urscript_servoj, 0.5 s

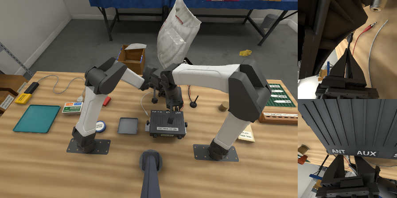R joints 49 11 108 66 110 48, 252 -122 54, 19 -29 -94, 0 96 -30, 28. L joints 38 39 108 -24 33 67, 332 -122 54, -16 -94 -29, -3 30 -95, 4. Camera -88 4 634, 57 3 -82, 5 -100 0
servoj([0.8478, 0.1955, 1.8892, 1.1554, 1.9115, 0.8391]) # right
rq_move(159) # right
servoj([0.6627, 0.6796, 1.8772, -0.4244, 0.5688, 1.1640]) # left
rq_move(241) # left

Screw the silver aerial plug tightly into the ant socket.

servoj([0.5190, -0.1310, 2.2403, 0.7572, 1.3724, 0.5699]) # right
rq_move(249) # left
